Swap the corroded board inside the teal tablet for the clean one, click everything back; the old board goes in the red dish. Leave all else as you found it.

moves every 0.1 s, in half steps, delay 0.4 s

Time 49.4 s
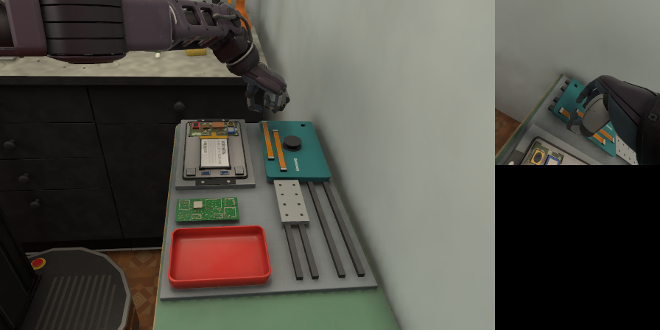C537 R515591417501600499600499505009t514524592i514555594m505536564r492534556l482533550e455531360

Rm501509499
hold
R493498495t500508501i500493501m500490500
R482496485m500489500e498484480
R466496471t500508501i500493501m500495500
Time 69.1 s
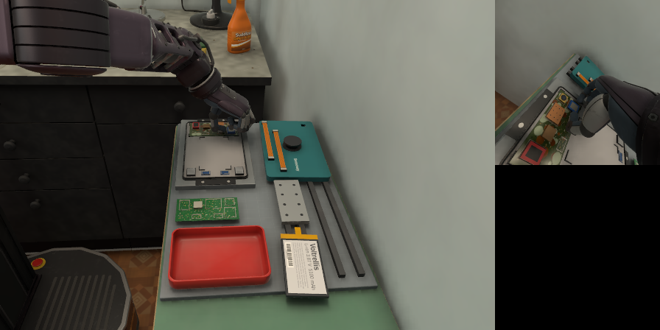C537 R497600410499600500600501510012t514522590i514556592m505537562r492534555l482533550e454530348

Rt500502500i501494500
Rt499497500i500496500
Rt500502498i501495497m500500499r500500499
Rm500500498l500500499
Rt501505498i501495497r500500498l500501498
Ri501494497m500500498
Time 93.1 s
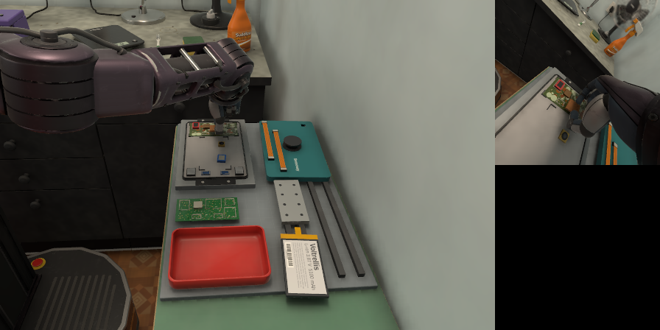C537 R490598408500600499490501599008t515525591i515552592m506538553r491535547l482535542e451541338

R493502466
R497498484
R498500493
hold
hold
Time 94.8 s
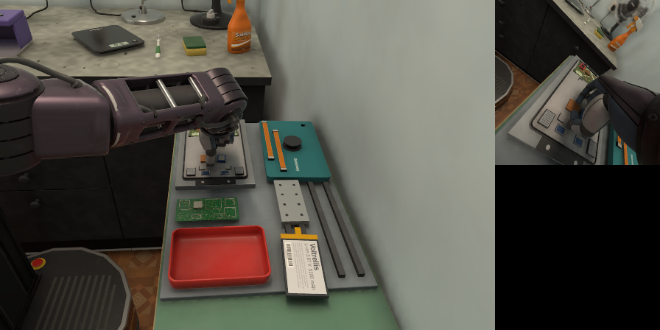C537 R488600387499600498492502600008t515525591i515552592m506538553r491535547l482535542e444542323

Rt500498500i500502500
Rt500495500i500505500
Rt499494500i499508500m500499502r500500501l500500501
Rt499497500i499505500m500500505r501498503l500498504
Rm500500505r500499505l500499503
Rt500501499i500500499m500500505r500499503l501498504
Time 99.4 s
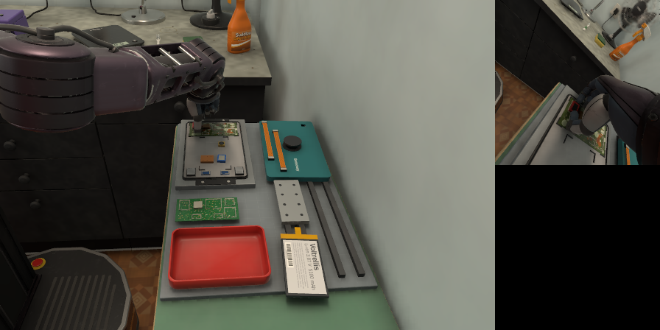C537 R479600415500600499490501600009t515524590i515554591m506536562r492534556l482533550e451540338

Rt500505499i500496498
Rt500505499m500500498r500500498l500501498
Rt500505498i501493497m500500498
Rt501506497i502492496r500501498
Rt501507497i502491496m500500498l500500499
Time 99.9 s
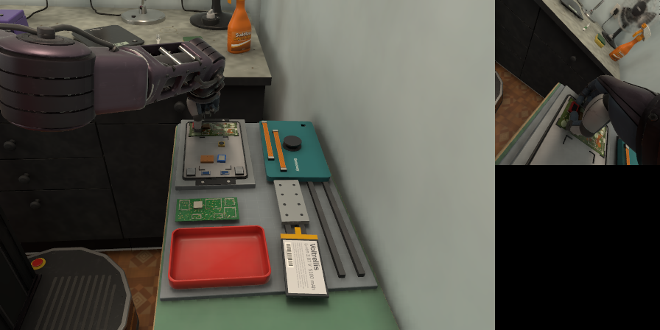C537 R479600416500600499490501600008t514523590i515552591m506536561r492534555l482533549e451540338

hold
Rt500508496i501490495r500500499
hold
R497502501t501510495i502489494m500500499r500500499l500500499
R497504501
Rt501511495i502487494r500501499
hold
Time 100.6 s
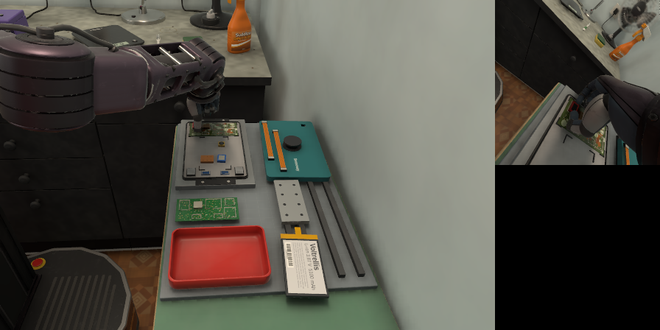C537 R479600415500600498490502600008t514524591i515552592m506536558r492534551l482533547e451540338

Rt501513494i502486493m500501499r500500499l501501499
hold
Rt502514493i503485491m500501499r500500499
hold
Rt502515492i503484490m500500499r500501499l500500499
hold
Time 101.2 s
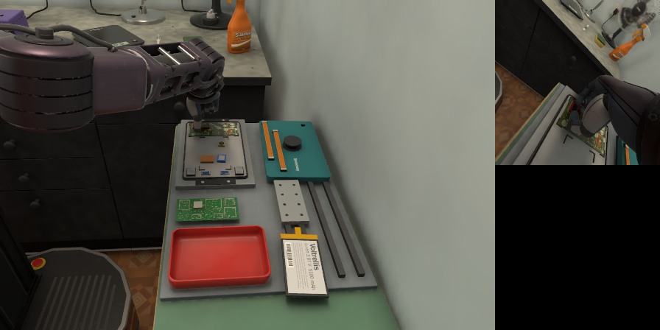C537 R479600415500600499490501600008t514524591i515552592m506537556r492535550l482534545e451540338

R497502501t501517492i502483490m500500499
R497498501
R497494501t502518491i504482489m500500499r499500499
Rt502519490i503482488m500500499l500501499
R496492501
R497490501t502520489i504481487m500500499r500500499
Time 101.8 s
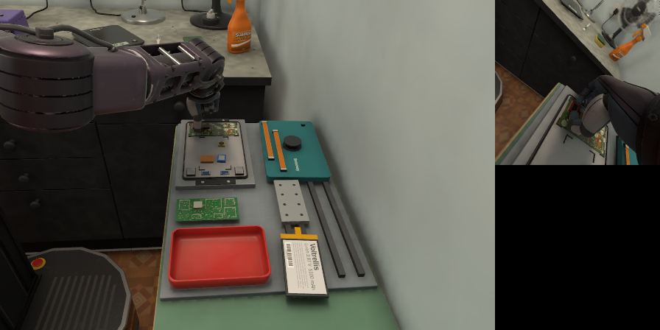C537 R479600415500600499490501600008t514524591i515552592m506537555r492536549l482534544e451540338

hold
hold
Rt503521486i504479484m500500499r500501499
Rt503522486
R499498504t503522485
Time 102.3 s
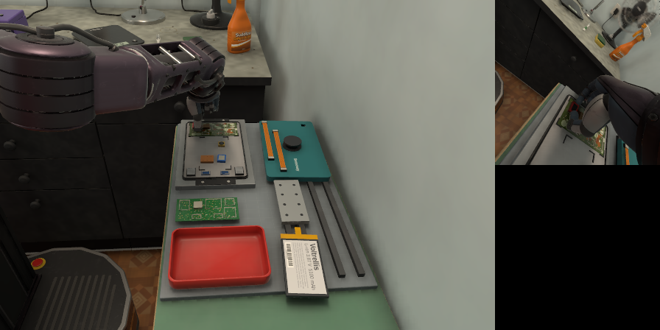C537 R479600415500600498490502599008t514524592i515552593m506538554r491536548l482535543e451540338

Ri504479484
hold
R497498501
hold
hold
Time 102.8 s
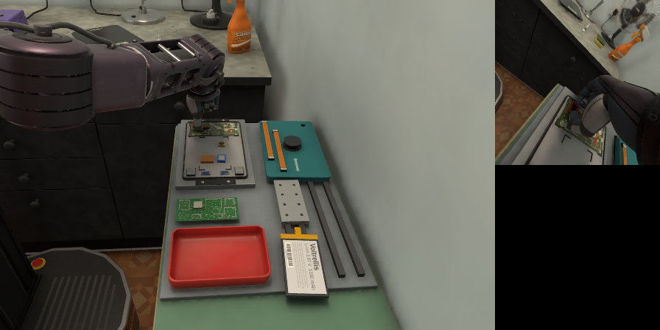C537 R479599415500600499490501600008t514524592i516551593m506538553r491536547l482535543e451539338

R505498485
R514498465
R524498443
R529498434
R525496441e486500468
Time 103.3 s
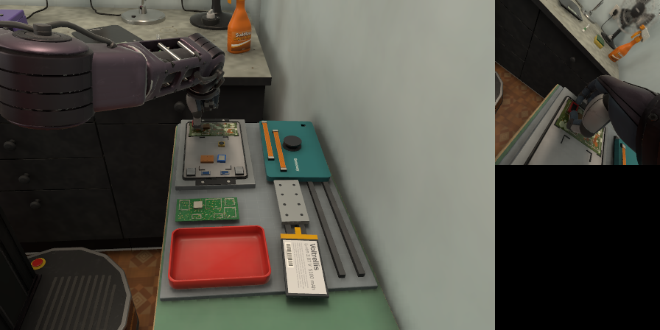C537 R479598415500600499490501600008t515524592i515551592m506538553r491536547l482535543e451539338

R516498459e492498480
R509498480e495496490
R505498491
hold
hold
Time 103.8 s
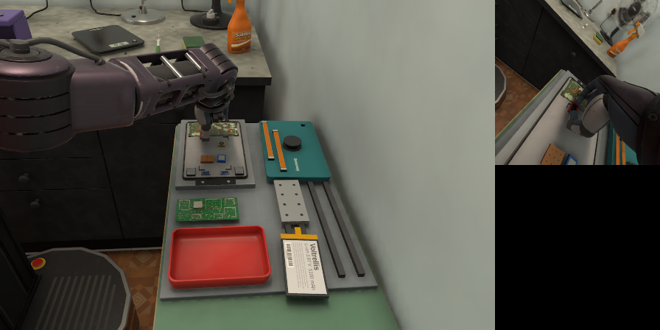C537 R485598403500600499490501600008t515524592i515551592m506538553r491536547l482535543e448541330

hold
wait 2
R497500503499500504500
R499502504495500509500
R499504504494502511500
R499506502494502511500
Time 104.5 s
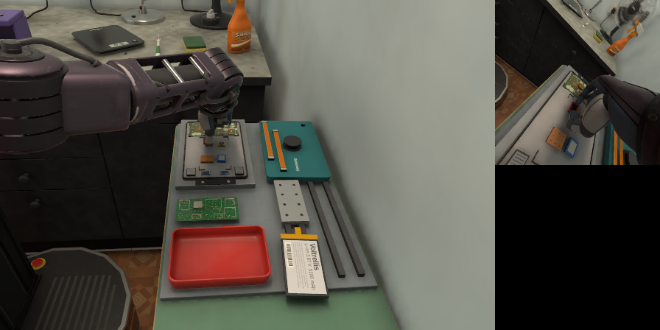C537 R486598399500600499490501600008t515524592i515551592m506538553r491536547l482535543e448540329

R499508502
R499510502499500504500
R499508502
R497504501
hold
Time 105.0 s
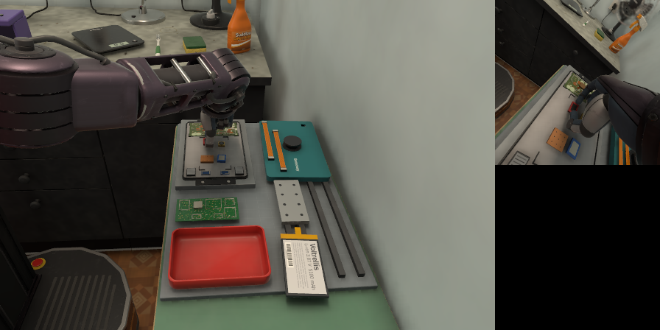C537 R486599399494600495491504600008t515524592i515551592m506538553r491536547l482535543e449541332

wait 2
Rt501513493i502488494
Rt499500500i500499500
Rt500498500i500502500
Rt500495500i499505500
Rt500493499i499509499m500499502r500500501l500500501
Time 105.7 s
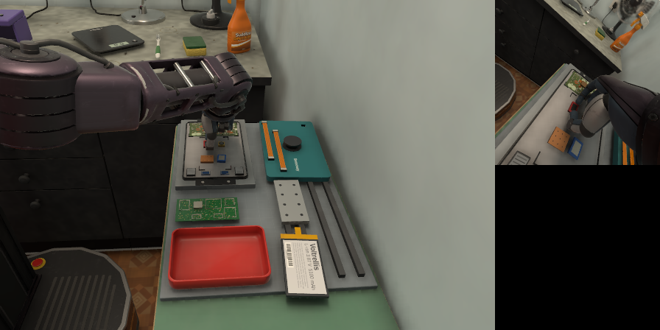C537 R486600399492600495491504599008t515524592i515552592m506538553r491536547l482535543e449542333

Rt500496499i499506499m500499506r500498505l500498504
Rt500499499m500498506r500499503l500499503
Rt500502500m500499506r500498505l501498504
Rt500502500m499500504r500500503l501499503
hold
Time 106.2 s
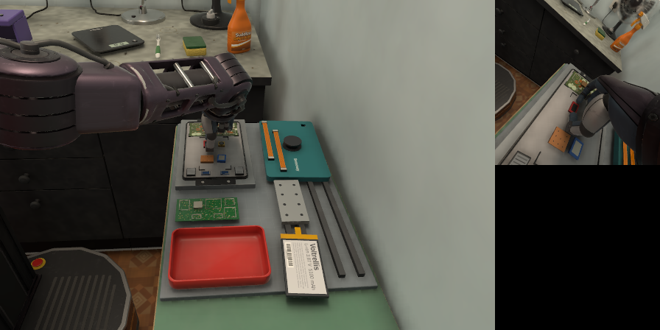C537 R486600399492600495491504599014t514520592i515556592m506537553r491536547l482535543e449542333

Rm500501502r500500502
Rl500500501
Rl500500501
R497496501r500499501
R497480501
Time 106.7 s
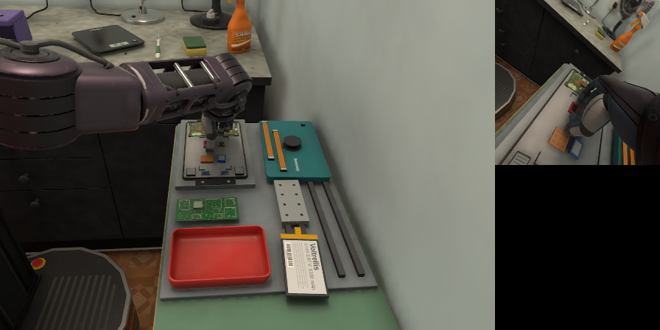C537 R486600399492600495491504599015t514520591i514559592m505536561r492535554l482533549e449542333

R499464504500504500500t500503499i500496500
R497458509501520498500t500505498i501494498m500500499
R495462513499536496500t500503500i500497500m499500500
R494478517499550496500t500506498i501494498m500500499r500500499l500500499e489458477
R495490520499560496500t500500501i500500501m500500501r500500501l501500500
R495498521500564494500t500504498i501494498m500500499r500500499l500500499
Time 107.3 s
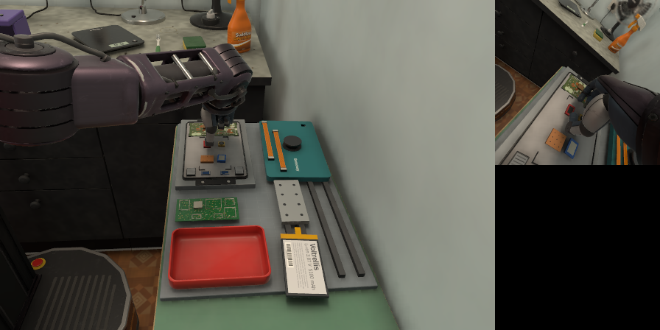C537 R486596400492600495493504600013t514522591i514557592m505537562r492534555l482533550e449540332

R494498523500564494500t500497501i500502501m500500501r500500501l500500501
R492498523502564494500
R492500523501564496500
R494500523501564496500
R496498524502566494500
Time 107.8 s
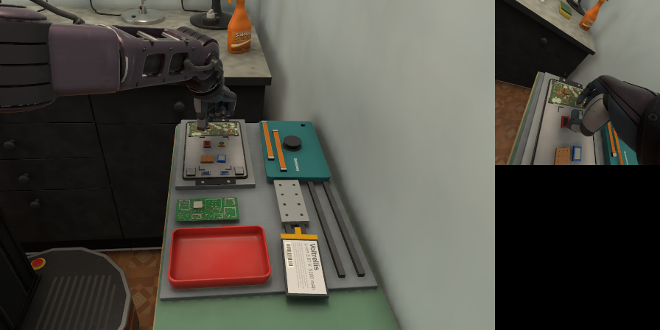C537 R486592404495600498539504592004t514527589i515551590m505536561r492533555l482533549e447530329

R496498524503566492500
R496498524501566492500e516508544
R494498523500562494500
R495498521499558496500
R496498518501546496500
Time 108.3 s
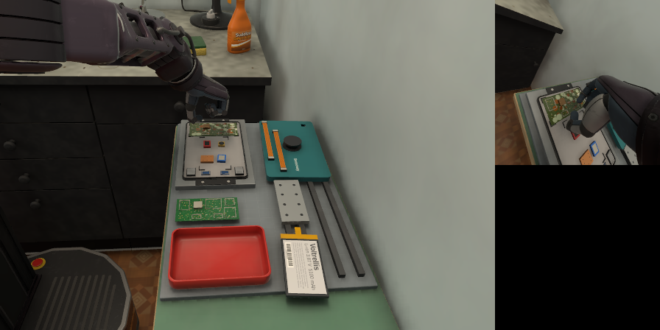C537 R484592409499600501582501558009t514524590i515554591m505536562r492533556l482533550e449523334

R496500511501532498500e508494539
R498500506501516498500e503486522
hold
R497500501
hold
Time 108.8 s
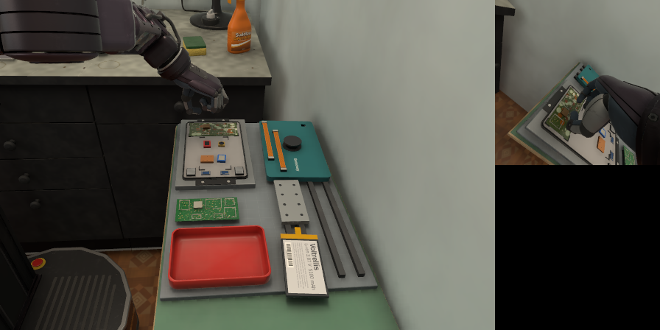C537 R484592414503600501599497514009t514524590i515555591m505536562r492533556l482533550e453526345

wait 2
R499510502
R499522502
R499532502497500501500
R499530502
R497524501
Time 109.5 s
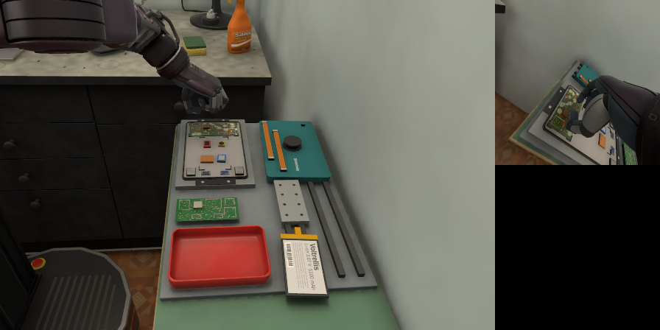C537 R484592414504600501599496510009t514524590i515555591m505536562r492533556l482533550e453524348

R497518501
R498510499
hold
R497500501
hold
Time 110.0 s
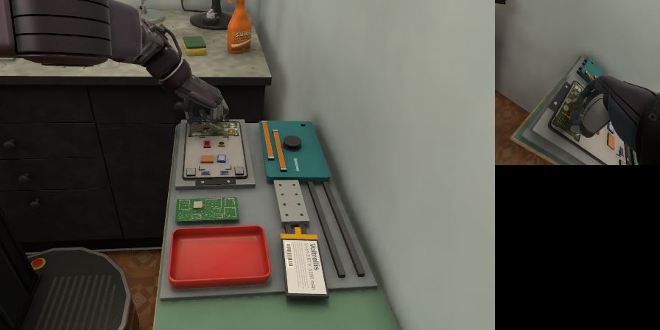C537 R484598414503600500599497510009t514524590i515555591m505536562r492533556l482533550e454529349

Rt500505500i500495500
hold
Ri500495500
Ri500495500
Rt500498500i500499500
Rt500501498i500497498m500500498r500500498l501500499
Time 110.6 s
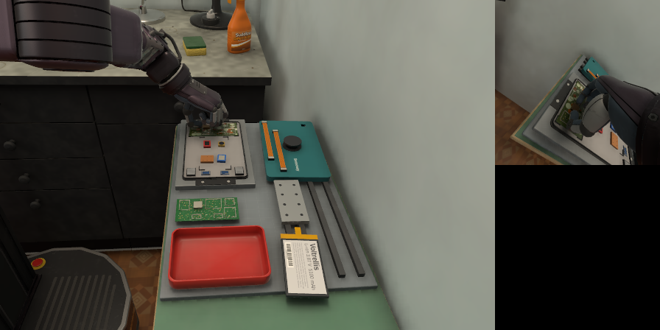C537 R484600414503600500599497510006t514526590i515552592m505536562r492533556l482533550e454530349

Ri501497498m500500497l501500498
Rt501504498i501495498r500500497
Rm500500497l500500498
Rt500504499m500500497r500500498l500500498
Rr500500498l500500498
Rm500500497r500500498l500500498
Rr500500498
R497498501
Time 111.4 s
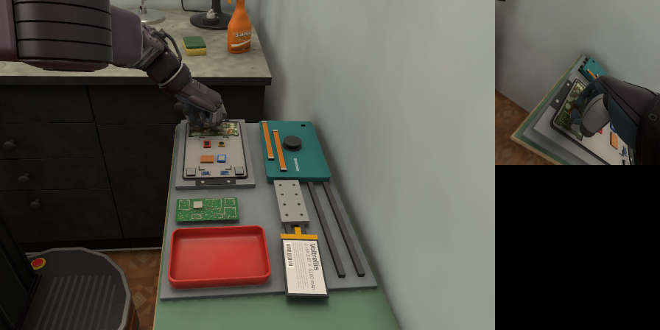C537 R484600414503600500599497510003t515527590i515549592m505536559r492533553l482533548e454530349

R497496501m500501499r500501499l500501499
R497490501
R498476499
R500462489
R503468456r500501499e487470457
R506482422
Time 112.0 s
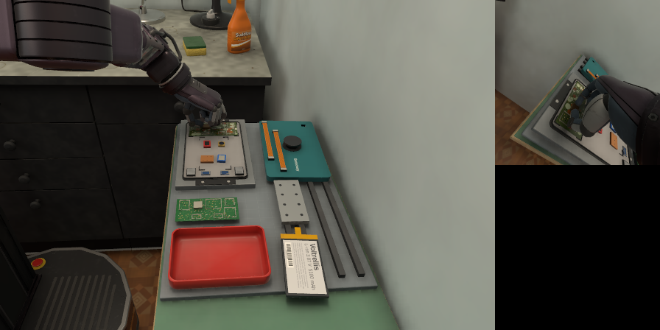C537 R484600414503600500599497510004t515527591i515549592m505537555r492534550l482534545e454529349

R508494397
R509498391
R507498390e455496404
R508498393e449496408
R508498393e445498415
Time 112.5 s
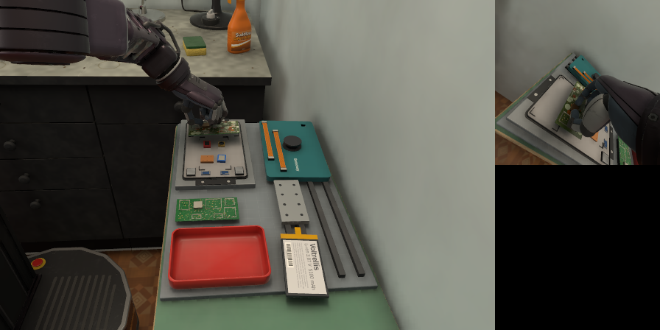C537 R485594403503600500599497510004t514526591i515549592m505537555r492535549l482534545e451525341

R509498391e438500417
R509498389e433512419
R509498389498502499500e431522425
R509498389
R509498391
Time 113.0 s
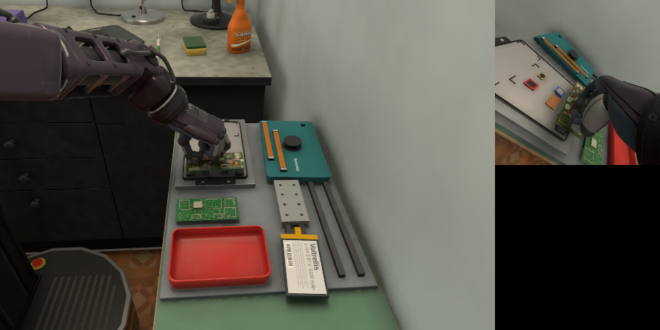C537 R488594375503600500599497510004t514526591i515549592m505537555r492535549l482534545e440524317

R509498395e433520449
R509500401e444522461
R506506428
R501510460
R501508485
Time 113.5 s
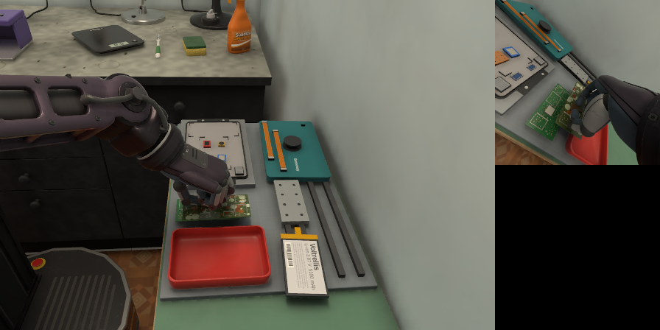C537 R490594347503600499600497509004t514526591i515549592m505537555r492535549l482534545e423528299

R499504496
R500502500
hold
hold
hold
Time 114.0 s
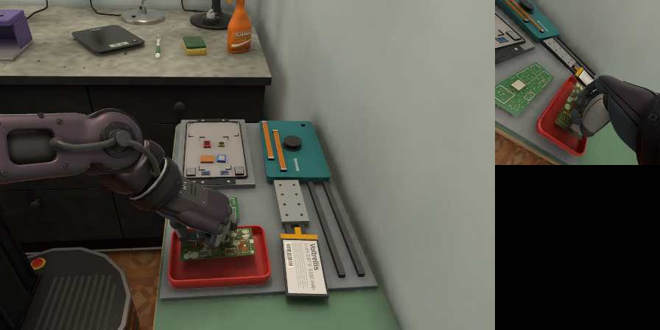C537 R492595334504600499600497509004t514526591i515549592m505537555r492535549l482534545e415532294

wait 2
R499510502503500503500
R499520502506502506500
R500526500506502506500
R499524502507502505500
R497518501
R497512501
